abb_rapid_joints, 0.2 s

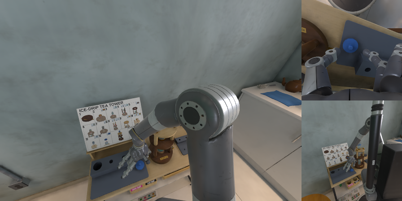R joints -18 21 26 129 -20 38 -90, 354 281 75, -5 4 -100, -65 76 6, 69, tips 0 -47 176, 30 123 159, 0 45 178, -30 125 157. Torso joints 645. Base. Camera 27 167 811, 81 9 -58, 12 -99 0
MoveAbsJ [-17.8,21.2,25.9,128.6,-20.0,38.2,-89.6], vmax, fine, tool0;
g_MoveTo 69.2;
Set_thumb [0.0,-47.4,176.0];
Set_index [30.3,122.7,158.9];
Set_middle [0.0,45.1,178.0];
Set_ring [-30.3,124.5,156.9];
Set_torso [644.9];
Set_base [0.0,0.0,0.0];

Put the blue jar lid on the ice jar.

MoveAbsJ [-17.9,21.3,25.9,128.7,-20.0,37.6,-89.3], vmax, fine, tool0;
g_MoveTo 69.7;
Set_thumb [0.0,-47.7,176.1];
Set_index [30.3,125.0,156.4];
Set_middle [0.0,45.8,178.0];
Set_ring [-30.3,124.3,157.1];
